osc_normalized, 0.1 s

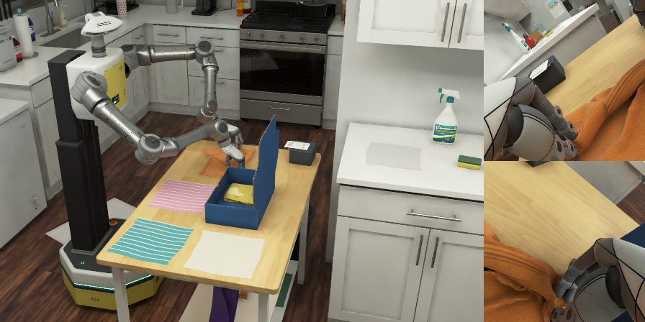R 701 -77 20, -20 1 -98, 98 -4 -20, 13, tips 16 35 135, 24 63 134, 6 64 134, -11 66 132. L 669 139 36, 28 -1 -96, -96 4 -28, 0, tips 17 -40 135, 26 -54 136, 8 -55 137, -11 -51 131. Base. Camera 1223 -2333 1245, -19 87 -45, 98 21 0

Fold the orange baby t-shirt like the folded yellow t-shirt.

[0.000, 0.000, 0.000, 0.000, 0.000, 0.000, 0.47, -0.011, -0.068, -0.006, 0.000, 0.031, -0.006, -0.001, 0.035, -0.002, 0.000, 0.000, 0.000, 0.000, 0.000, 0.000, 0.000, 0.000, 0.000, 1.00, 0.000, 0.000, 0.000, 0.000, 0.000, 0.000, 0.000, 0.000, 0.000, 0.000, 0.000, 0.000, 0.000, 0.000, 0.000]
